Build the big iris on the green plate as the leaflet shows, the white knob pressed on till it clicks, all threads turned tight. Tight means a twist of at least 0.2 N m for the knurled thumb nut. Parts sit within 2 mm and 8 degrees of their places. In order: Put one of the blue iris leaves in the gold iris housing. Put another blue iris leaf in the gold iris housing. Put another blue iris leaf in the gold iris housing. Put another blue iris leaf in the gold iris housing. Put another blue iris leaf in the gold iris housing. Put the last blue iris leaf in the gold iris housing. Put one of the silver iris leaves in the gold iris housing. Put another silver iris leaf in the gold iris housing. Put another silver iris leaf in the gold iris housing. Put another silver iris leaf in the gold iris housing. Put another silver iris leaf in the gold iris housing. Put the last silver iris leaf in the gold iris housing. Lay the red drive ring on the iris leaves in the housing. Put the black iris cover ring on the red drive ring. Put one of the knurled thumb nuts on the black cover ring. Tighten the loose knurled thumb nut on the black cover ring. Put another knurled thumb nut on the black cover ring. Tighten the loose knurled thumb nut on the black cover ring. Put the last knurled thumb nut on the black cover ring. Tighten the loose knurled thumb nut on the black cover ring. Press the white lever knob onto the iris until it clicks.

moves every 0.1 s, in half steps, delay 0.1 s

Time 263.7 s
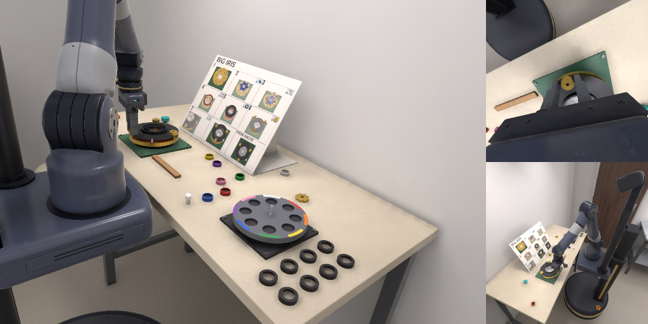C525 R421601511501600501431500572031e424478456

R502498498498432500500
R502498500500486500500
R502500498502546500500
R502500498502594500500
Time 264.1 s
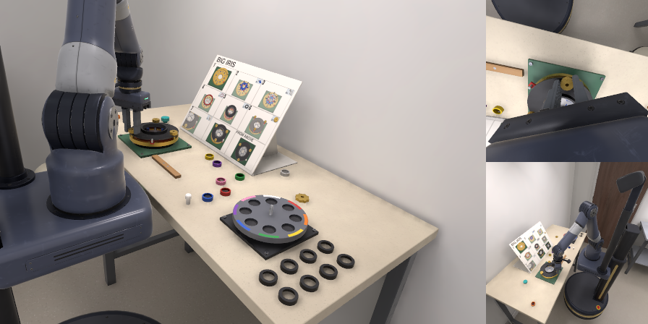C525 R421601511501600500410501544024e424478456

R502500498500616500500
R502500498500620500500
R502500498502620500500
R503500497502618500500
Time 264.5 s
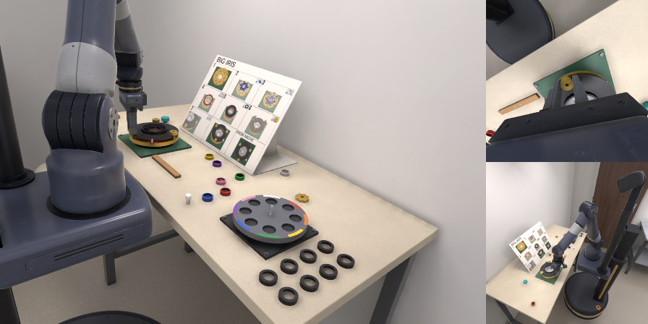C525 R421601511501600500475500597024e424478456

R503500497502618500500
R503500497502618500500
R503500497502618500500
R503500497502620500500
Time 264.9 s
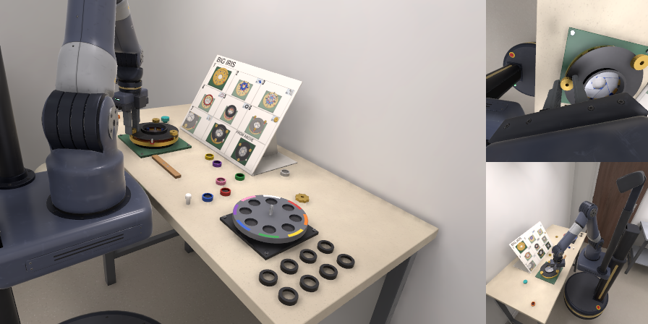C525 R421601511500600500559500580024e424478456

R503500495502620498500
R501500496500618498500
R501500496500618500500
R501500496502618500500
